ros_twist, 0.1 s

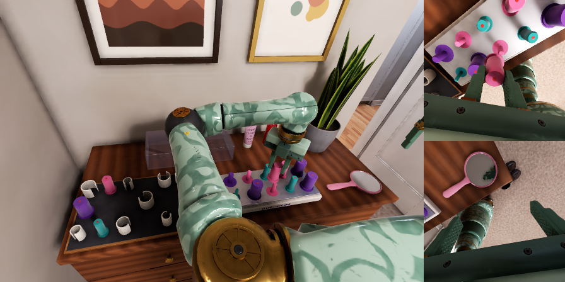R 495 -356 250, 0 0 -100, 0 -100 0, 110. L 416 90 168, 0 1 -100, -46 -89 -1, 29. Base. Camera -56 275 638, 77 4 -64, 10 -99 6

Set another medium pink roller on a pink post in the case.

right_twist: {linear: {x: 0.000, y: 0.000, z: 0.000}, angular: {x: 0.00, y: 0.00, z: 0.00}}
right_gripper: {position: 0.110}
left_twist: {linear: {x: 0.008, y: -0.038, z: -0.073}, angular: {x: 0.00, y: 0.00, z: 0.00}}
left_gripper: {position: 0.000}
cmd_vel: {linear: {x: 0.000, y: 0.000}, angular: {z: 0.00}}
